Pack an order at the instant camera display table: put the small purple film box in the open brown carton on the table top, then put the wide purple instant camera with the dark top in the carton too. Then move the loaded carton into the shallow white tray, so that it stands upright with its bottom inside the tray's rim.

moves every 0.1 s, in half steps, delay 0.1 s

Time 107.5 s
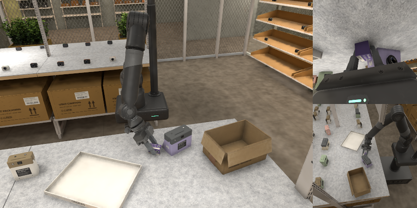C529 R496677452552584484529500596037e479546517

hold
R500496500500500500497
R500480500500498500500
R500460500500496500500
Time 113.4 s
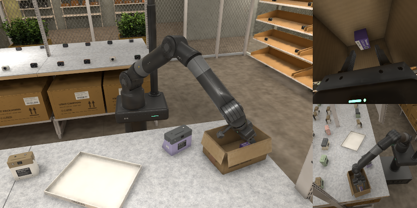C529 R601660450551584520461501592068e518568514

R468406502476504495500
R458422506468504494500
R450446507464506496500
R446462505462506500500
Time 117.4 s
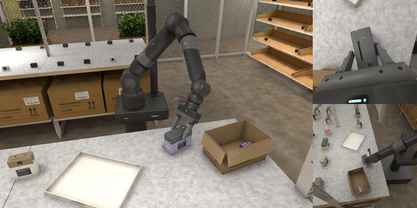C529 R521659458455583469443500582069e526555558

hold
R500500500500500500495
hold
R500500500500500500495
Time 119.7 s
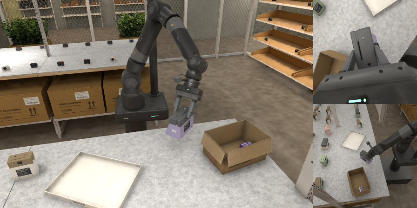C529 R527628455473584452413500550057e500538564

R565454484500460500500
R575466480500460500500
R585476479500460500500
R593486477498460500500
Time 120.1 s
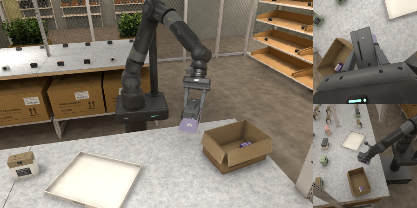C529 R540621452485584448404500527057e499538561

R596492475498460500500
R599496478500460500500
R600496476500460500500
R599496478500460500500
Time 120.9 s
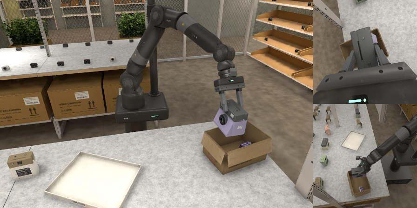C529 R579621442516583447404500472057e509545547

R528528496500484500500
R510518499
R502506500500498500500
hold
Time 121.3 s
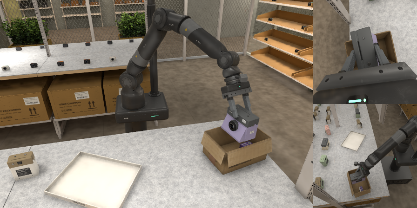C529 R584625441521583449407500462057e511547544

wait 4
R500498502
hold
hold
R498498500
hold
R498506500e508504504
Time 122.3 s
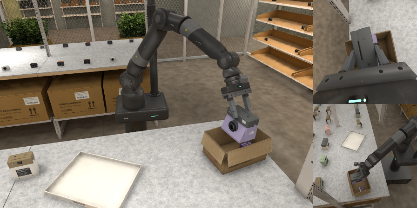C529 R584626441521584449408500462057e511547544

R498518500
R496540500498502500500
R492558498
R494576500500502500500
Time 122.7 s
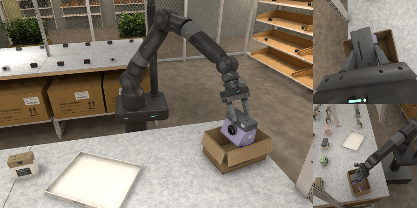C529 R583636441521583449407500463057e514548545

R496586500
R498586500
R498580500
R498564500
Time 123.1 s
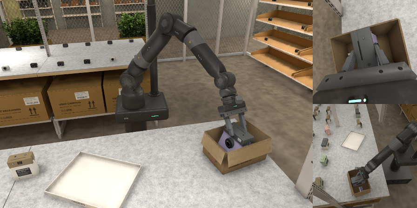C529 R583653441520583449407500463057e520553541

R500544502
R498526502500500500517
R500510502
hold
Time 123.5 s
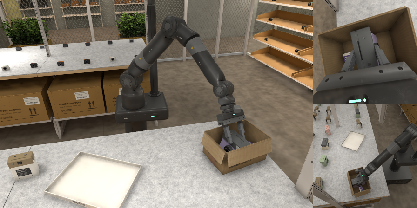C529 R583658441520583449407500463058e522556540

hold
hold
hold
hold
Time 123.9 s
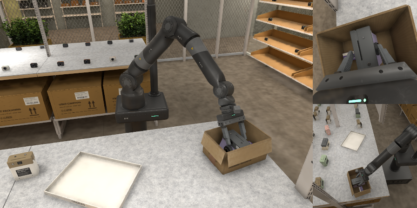C529 R583658441520583449407500463074e522556540

hold
R496480504
R487458509500500500471
R467436512
R443432509498500500500
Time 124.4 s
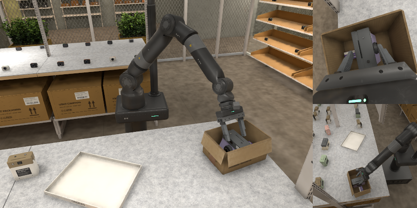C529 R580651442521583449407500463070e518552543

R416440499
R398460490496500500500
R393480482496500498500
R403494480496500498500
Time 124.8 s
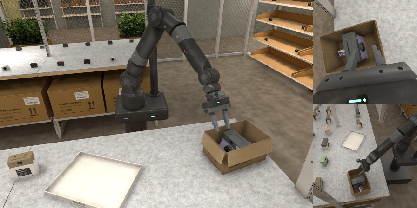C529 R561642441522582447407500463045e503542545

R431512480
R465524486
R488520491
hold
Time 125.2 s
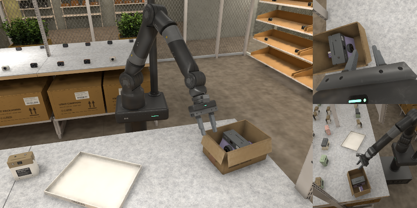C529 R552645438522581446407500463045e499541542

hold
hold
R509514490
R517532481
R522552469
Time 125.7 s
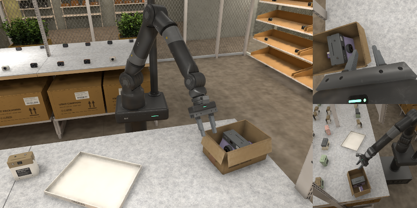C529 R553647437522581446407500463045e501543540

R520560461498498500495
R516554463
R512538473500500500495
R507518486
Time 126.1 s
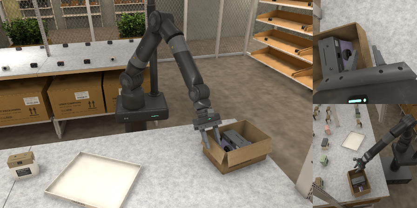C529 R557659429522581446407500462045e507550531

R500508496
R500500502500500500495
hold
R500498500500500500495
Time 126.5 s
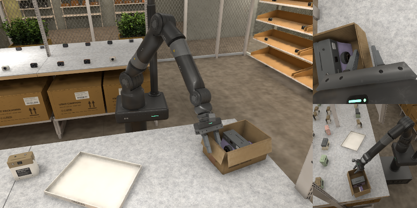C529 R557660429522581446407500463040e508550530

hold
hold
R500500500500500500495
hold
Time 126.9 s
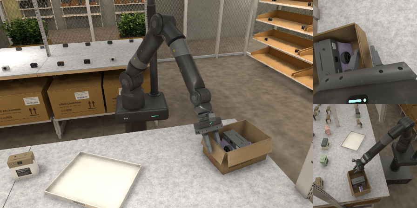C529 R557660428522581446407500463030e508550530

R500500500500500500495
hold
R500500500500500500495
hold
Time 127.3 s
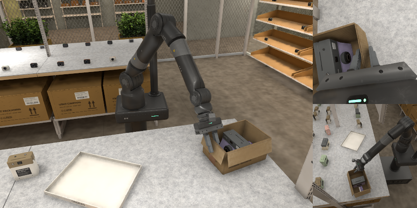C529 R557660428522581446407500463021e508550530

R502500500500500500495
hold
R504496502500498498495
R502480502
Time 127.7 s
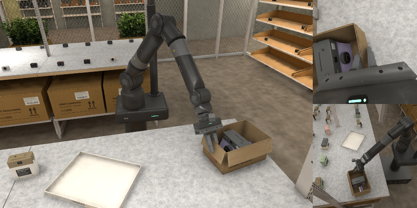C529 R557660428521581446407499463016e508550530

R496458502500500498495
R476434499500504498500
R450426495500508496500
R416440493500512494500
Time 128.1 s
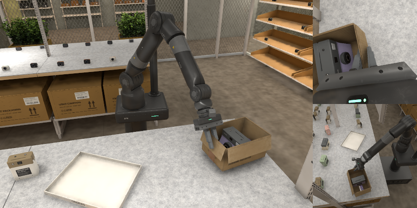C529 R552649428519581445407497465016e504546535

R394466492500514494500
R382486491502516494500
R384494491502516496500
R384494491502516496500
